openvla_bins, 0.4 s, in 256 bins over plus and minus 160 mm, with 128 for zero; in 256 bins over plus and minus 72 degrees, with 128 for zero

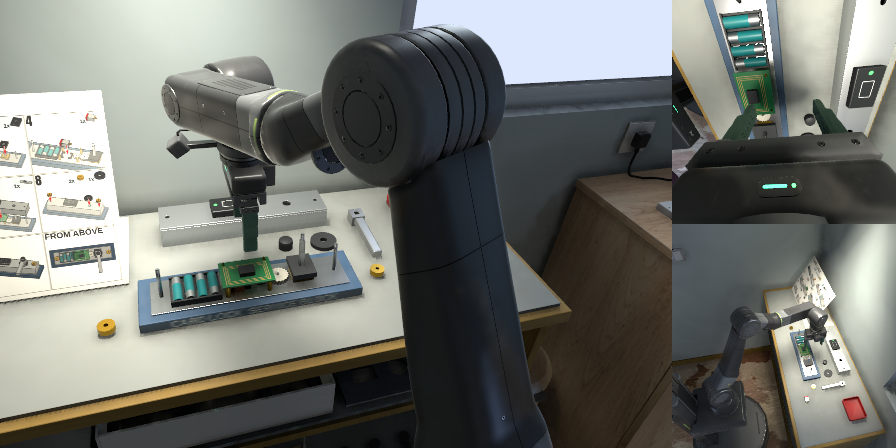R -142 3 812, -7 81 58, -31 -57 76, 82. Base. Camera 587, 7 -81 -58

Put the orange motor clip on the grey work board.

134 150 99 128 128 128 189 128 128 128
